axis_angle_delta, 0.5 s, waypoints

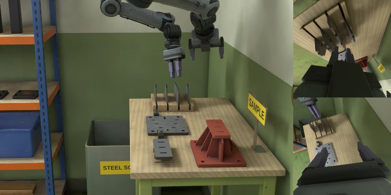R 467 -79 312, 23 64 -74, 97 -23 10, 94. L 394 279 149, 6 -39 -92, 80 -53 28, 25. Base. Camera 171 -1547 594, 4 96 -29, 100 -5 0

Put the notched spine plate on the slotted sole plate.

right position: 0.0 0.0 0.0
left position: 0.2 -1.9 -1.5; rotation: 0.03 0.45 0.89 36.7
